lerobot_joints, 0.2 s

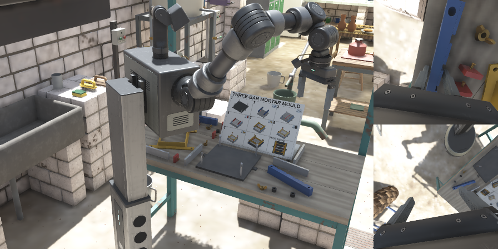R joints -1 141 4 100 -80 50 107, 358 -537 1436, 0 0 -100, 0 100 0, 110. L joints 74 37 -126 41 -47 23 -127, 568 537 885, 0 0 -100, -81 -59 0, 34. Torso joints 915. Base. Camera -626 -1402 1933, 45 78 -43, 87 -49 1
{"right_j1.pos": -1.1, "right_j2.pos": 141.2, "right_j3.pos": 3.6, "right_j4.pos": 99.6, "right_j5.pos": -80.0, "right_j6.pos": 50.5, "right_j7.pos": 106.6, "right_grip.pos": 100, "left_j1.pos": 74.2, "left_j2.pos": 37.3, "left_j3.pos": -126.3, "left_j4.pos": 40.5, "left_j5.pos": -47.4, "left_j6.pos": 23.0, "left_j7.pos": -127.4, "left_grip.pos": 31, "t1.pos": 915.0, "forward.pos": 0.0, "left.pos": 0.0, "turn_left.pos": 0.0}

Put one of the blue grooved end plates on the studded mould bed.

{"right_j1.pos": -1.1, "right_j2.pos": 141.2, "right_j3.pos": 3.5, "right_j4.pos": 99.6, "right_j5.pos": -80.0, "right_j6.pos": 50.5, "right_j7.pos": 106.5, "right_grip.pos": 100, "left_j1.pos": 74.1, "left_j2.pos": 37.3, "left_j3.pos": -126.3, "left_j4.pos": 40.5, "left_j5.pos": -47.4, "left_j6.pos": 23.0, "left_j7.pos": -127.4, "left_grip.pos": 0, "t1.pos": 915.0, "forward.pos": 0.0, "left.pos": 0.0, "turn_left.pos": 0.0}
